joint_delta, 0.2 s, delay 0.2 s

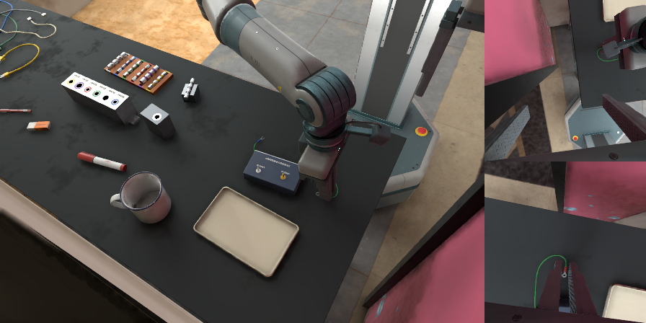R joints 80 9 -87 76 82 -82 -26, 661 51 30, 1 13 -99, 100 4 1, 12. L joints 89 38 -62 108 97 -116 71, 559 204 269, 0 0 -100, 0 -100 0, 128. Torso joints 660. Camera 999 136 661, -41 -37 -83, -53 84 -11

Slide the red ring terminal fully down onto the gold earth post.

R493496499492496506496500
